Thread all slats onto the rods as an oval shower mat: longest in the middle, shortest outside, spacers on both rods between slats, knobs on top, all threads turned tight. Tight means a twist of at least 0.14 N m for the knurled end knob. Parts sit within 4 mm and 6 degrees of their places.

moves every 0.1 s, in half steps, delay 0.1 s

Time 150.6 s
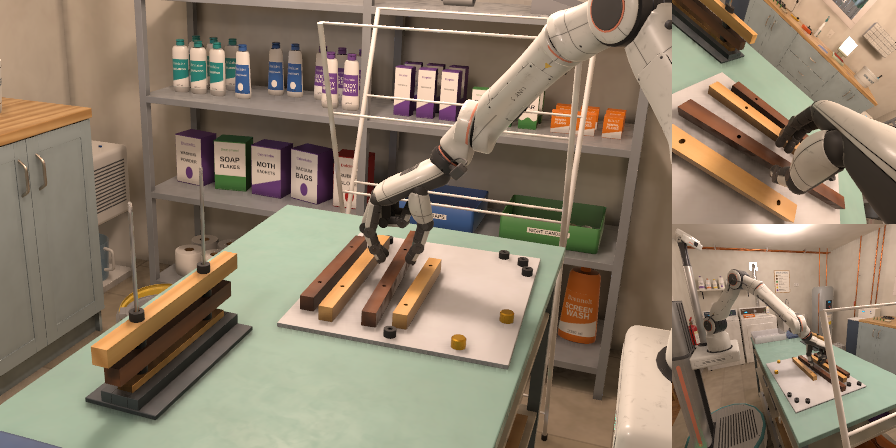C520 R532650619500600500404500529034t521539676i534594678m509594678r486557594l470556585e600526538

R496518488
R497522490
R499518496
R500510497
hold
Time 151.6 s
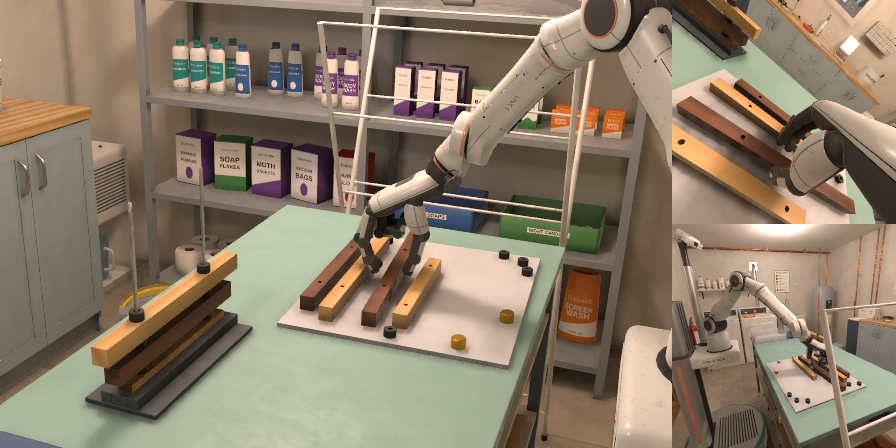C520 R530655618500600500404500529043t521534676i534599678m509599678r486557594l470556585e598528539

hold
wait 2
R503496498t500505500i500496500m500495500
R508496497
R508498497i500496500m500495500
R508500497t500503500i500499500
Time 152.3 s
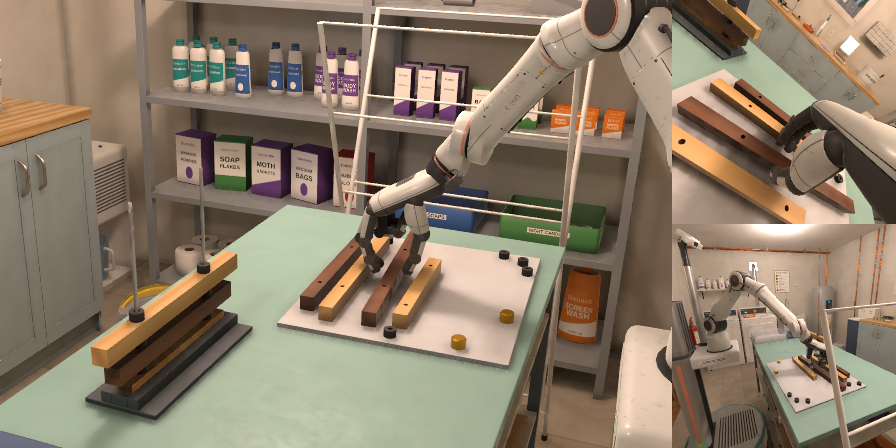C520 R530655618500600500404500529037t521537676i534596678m509595678r486557594l470556585e598527539

R505510496t501510498i499495499m500495498r500500497l500500497
R503520498t500499500i500499500m500499500r500499500l501500500
R500516497t500505499i500496499m500497499r500500498l500500499
Rt499496501i501501500m500504501r500500502l500500502
Ri500501501m500504501l500500501
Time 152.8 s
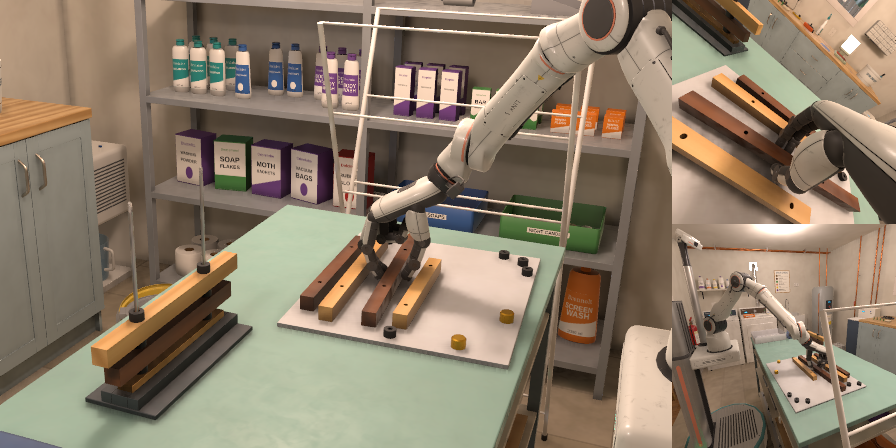C520 R531658617500600500404500529027t521542676i533592677m509590677r486557592l470556583e598529540

Rt500496501i500502501m500505501
Rt500501501i500500501m500500501
Rt500505500i500495500m500496500
Rt500506500i500494500m500495500
Rt500506500i500494500m500495500
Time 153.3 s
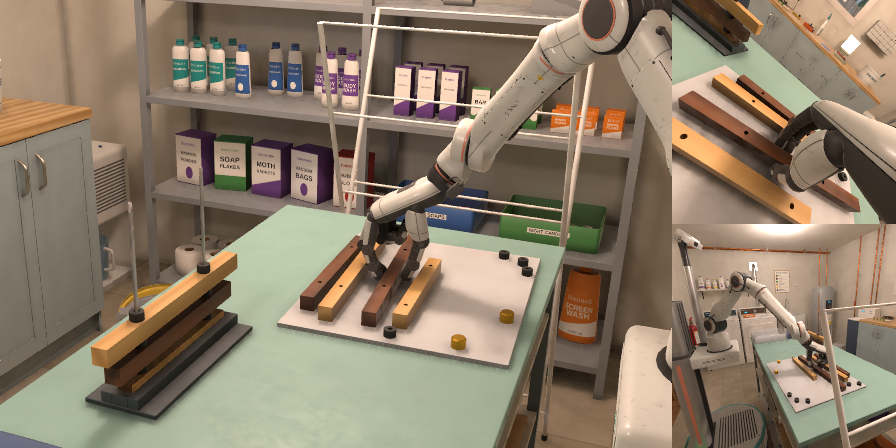C520 R531659617500600500404500529027t521542677i534591678m509591678r486557594l470556585e598529540

Rt500499500i500494500m500495500
Rt500499500i500499500m500495500
Rt501512497i499494498m500496498r500500498l500500499
Rt503527492i498490496m500492496r500500496l501500496
R503498498t504537486i497484494m499487493r500500496
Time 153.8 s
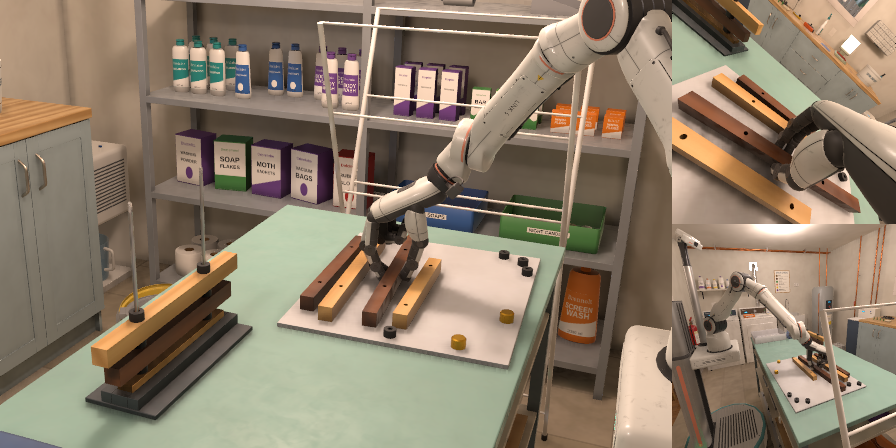C520 R531659617500600500404500529021t521544677i534586678m509587678r486557593l470556584e598529540

Rt504534487r500500496l501501496
Ri498483494m499485493r500500496l501501496
Rr500500496
Rr500501496l500501497
R500494497t503533488i497483494r500501496l500501497
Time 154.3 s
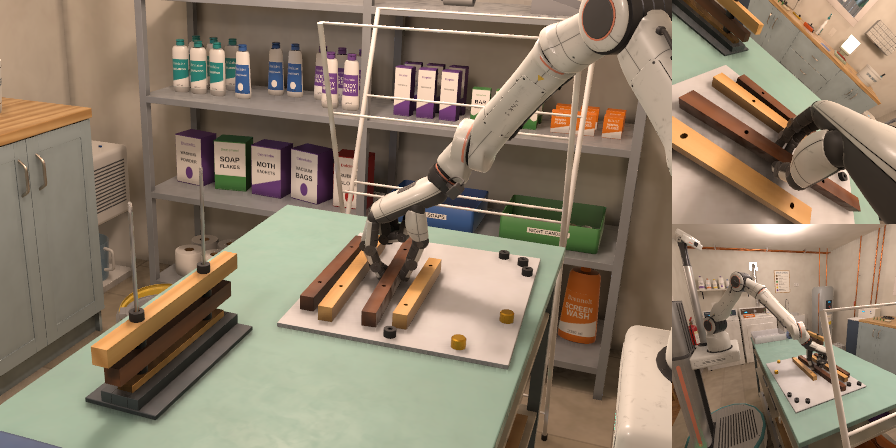C520 R531659617500600500404500529019t521546676i534587678m509587678r486557586l470557578e598529540

R500476497
R500452497r499501496l500501497
R494430492
R482420483498502501500
R463424468t504533488r500502499l500501499
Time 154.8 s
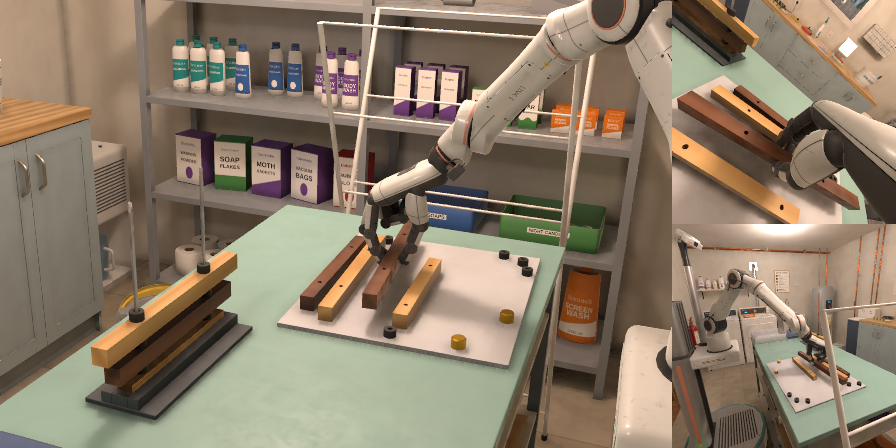C520 R530648616500600500404500529019t521546676i534587678m509587678r486558581l469559573e599525536

R448430454
R439436446
R435436444500502500500r499502499
R436438443
R436438443
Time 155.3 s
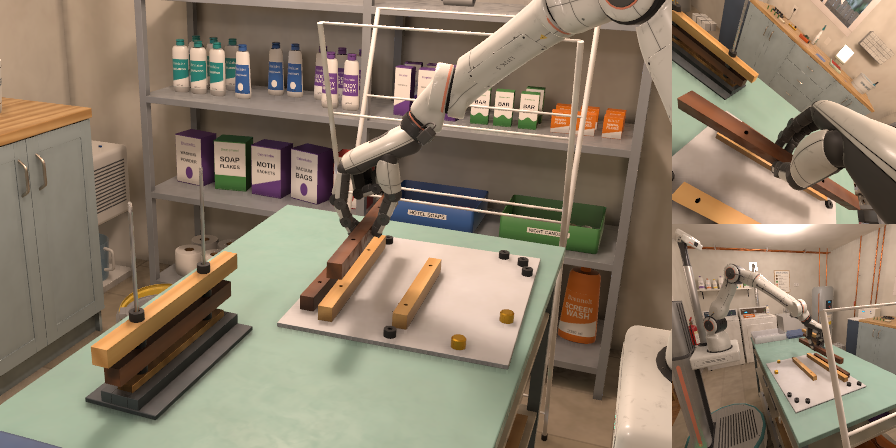C520 R514630604500600500405500531019t521546676i534587678m509587678r486561580l469560572e598517524

R435438444500500500500
R435438444500502500500
R436438443
R435436444
R435438444498500501500
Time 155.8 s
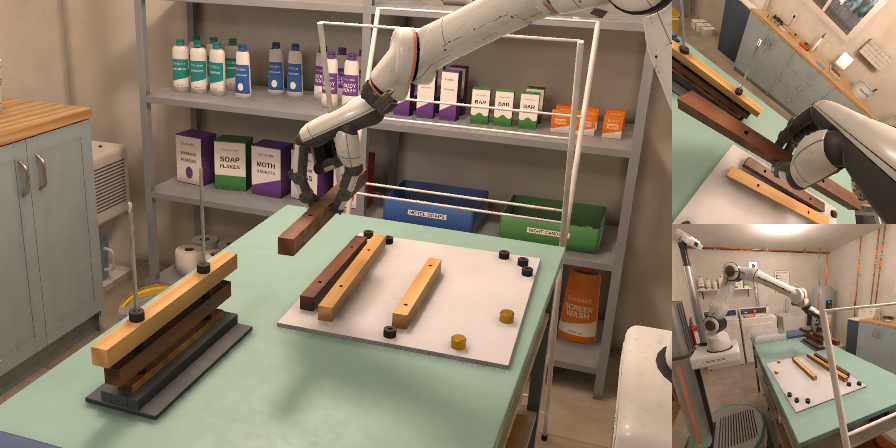C520 R496614589501600500405500532019t521546676i534587678m509587678r485561579l469560572e595512514

R435436444500502503500
R436436443
R436438443
R437440445500502500500
R436440446
